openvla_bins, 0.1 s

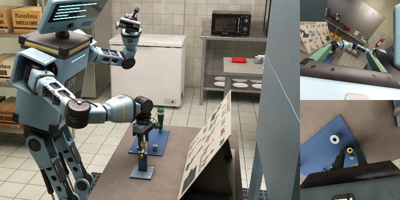R -31 217 1710, 0 94 35, -49 30 -81, 34. L -113 -369 1923, -1 46 -89, -97 -24 -11, 110. Base. Camera 823, 1 -94 -35

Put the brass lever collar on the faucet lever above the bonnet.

128 129 129 128 128 128 78 128 128 128 128 128 128 255 128 128 128
